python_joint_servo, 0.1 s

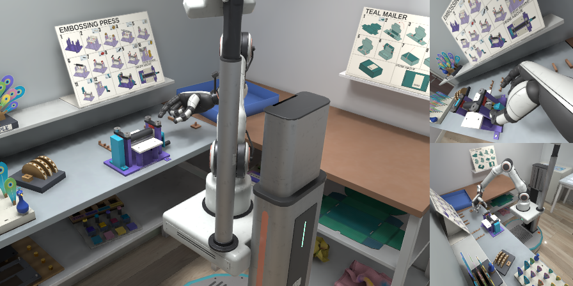R joints 51 26 109 38 98 -84, 520 -161 131, 2 92 -39, 99 -7 -10, 50, tips 22 18 176, 21 116 178, 9 62 105, -14 57 94, -31 56 84. Torso joints 401. Base. Camera -752 971 889, 60 -66 -46, -73 -68 2
arm.servo_j([0.893, 0.457, 1.899, 0.666, 1.703, -1.472])
arm.gripper.move(0.050)
arm.move_thumb(0.022, 0.018, 0.176)
arm.move_index(0.021, 0.116, 0.178)
arm.move_middle(0.009, 0.062, 0.105)
arm.move_ring(-0.014, 0.057, 0.094)
arm.move_little(-0.031, 0.056, 0.084)
torso.move(0.401)
base.move(0.000, 0.000, 0.000)

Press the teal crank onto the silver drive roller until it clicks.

arm.servo_j([0.895, 0.457, 1.890, 0.658, 1.716, -1.469])
arm.gripper.move(0.052)
arm.move_thumb(0.022, 0.016, 0.176)
arm.move_index(0.021, 0.117, 0.178)
arm.move_middle(0.009, 0.062, 0.104)
arm.move_little(-0.030, 0.056, 0.084)
